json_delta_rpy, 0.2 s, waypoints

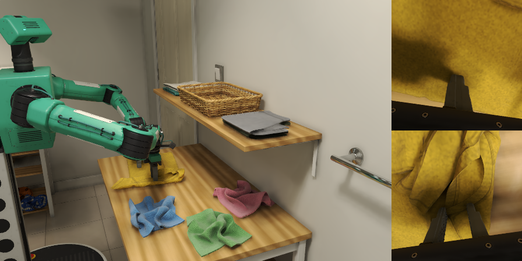R 524 -141 20, 0 0 -100, -1 -100 0, 33. L 491 28 16, 0 -1 -100, 0 -100 1, 0. Base. Camera 193 -1525 679, 35 89 -30, 93 -37 -2

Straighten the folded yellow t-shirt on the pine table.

{"right": {"position": {"x": -0.3, "y": -0.2, "z": -5.9}, "rotation": {"roll": 0.0, "pitch": -0.4, "yaw": 0.0}, "grip": 0.29}, "left": {"position": {"x": 0.5, "y": 4.7, "z": -2.8}, "rotation": {"roll": 0.1, "pitch": 0.0, "yaw": 0.1}}, "base": {"forward": -0.1, "left": 0.0, "turn_left": 0.0}}
